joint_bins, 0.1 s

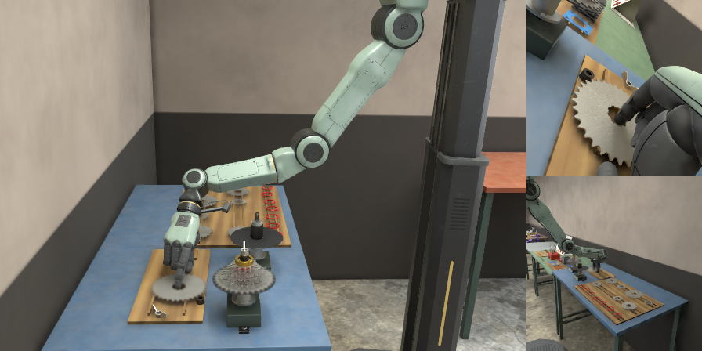R joints -13 28 51 50 -70 -89, 612 291 23, 4 20 -98, 5 98 20, 36, tips 21 26 134, 20 109 152, 8 53 85, -14 49 76. Torso joints 752. Base. Camera 298 1452 678, 9 -95 -30, -99 -10 2

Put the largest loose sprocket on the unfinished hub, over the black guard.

127 129 128 124 127 129 100 128 125 129 128 130 127 128 128 130 128 128 130 128 128 128 128
